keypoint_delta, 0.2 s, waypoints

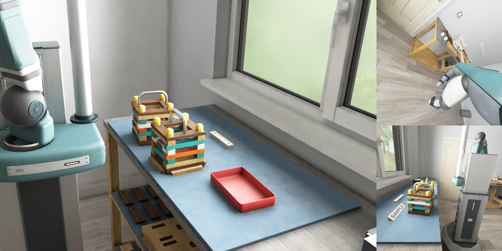R -662 464 630, -33 94 4, -13 0 -99, 19, tips 15 23 125, 15 70 126, 6 43 75. Base. Camera 714, 1 38 92, 100 -3 0

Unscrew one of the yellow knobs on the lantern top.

R500500501499500498499500498t500500500i500500500m500500500 B500500540
